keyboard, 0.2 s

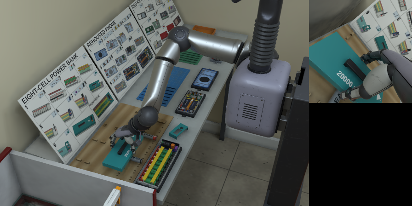R -127 1003 1031, 0 100 0, -91 0 41, 72, tips 12 -2 104, 20 83 105, 5 83 105, -8 34 49. Base. Camera 1065, -1 61 79, 100 1 0

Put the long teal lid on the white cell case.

> d42 s16 x15 ring 0 1 -2
